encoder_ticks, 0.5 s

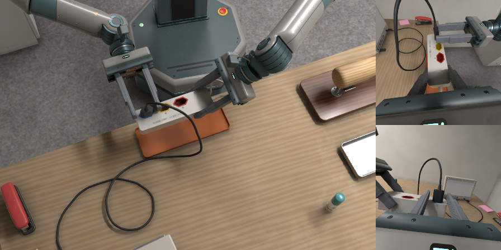R joints 76 56 -97 116 -22 -53 -76, 762 -259 977, 98 17 -7, 18 -98 1, 56. L joints 88 11 -93 59 128 -55 138, 750 -126 937, -1 -73 -69, -97 -16 19, 58. Torso joints 643. Camera 1322 -264 2015, -43 9 -90, 20 98 0
2907,2686,940,3371,1801,1448,1179,56,3051,2173,985,2714,3502,1428,3619,58,643

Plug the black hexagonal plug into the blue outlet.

2857,2723,1000,3434,1832,1427,1333,96,3050,2175,987,2716,3504,1429,3617,48,643
